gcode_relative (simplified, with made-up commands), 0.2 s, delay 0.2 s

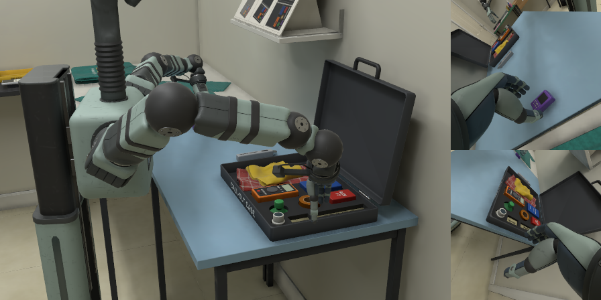R 497 -277 937, 0 0 -100, 26 97 0, 75, tips 13 -5 104, 17 83 105, 3 83 106, -11 84 102. L 264 654 857, -5 -2 -100, -37 93 0, 48, tips 12 -9 105, 18 -70 106, 3 -69 106, -10 -70 102. Base. Camera 256 -1296 1484, 5 93 -37, 100 -6 -2

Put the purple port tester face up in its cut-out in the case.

T2 G91 G1 X-0.4 Y-1.4 Z0.0 A0.0 B0.0 C0.0 S47.9
